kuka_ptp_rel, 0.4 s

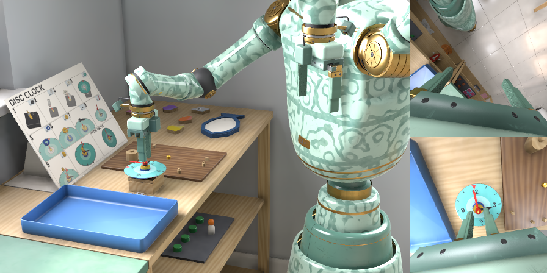R joints 53 26 -39 88 97 -137 -51, 537 -217 100, 1 0 -100, -66 -75 -1, 23. L joints 17 141 2 126 163 -85 49, 335 339 394, 0 0 -100, 0 100 0, 110. Torso joints 293. Base. Camera 1063 1480 825, -36 -86 -36, -92 40 -3

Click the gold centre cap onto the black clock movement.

R: PTP_REL {A1 -3.88, A2 12.39, A3 -0.39, A4 11.34, A5 5.69, A6 3.33, A7 26.75}
R: GRIP(25.6)
